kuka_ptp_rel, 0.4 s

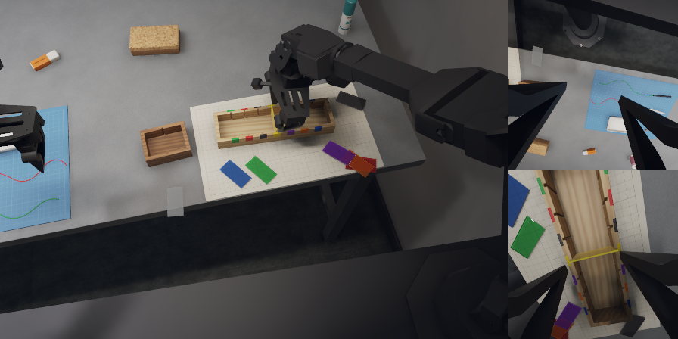R joints 29 31 85 5 62 115, 477 -224 47, -1 9 -100, 100 1 0, 66. L joints 42 8 89 3 84 40, 345 197 208, -5 -3 -100, 3 100 -3, 66. Camera 25 -102 767, 43 -7 -90, -15 -99 0

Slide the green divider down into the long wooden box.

R: PTP_REL {A1 8.88, A2 -2.42, A3 0.24, A4 -12.80, A5 5.06, A6 4.56}
R: GRIP(65.9)
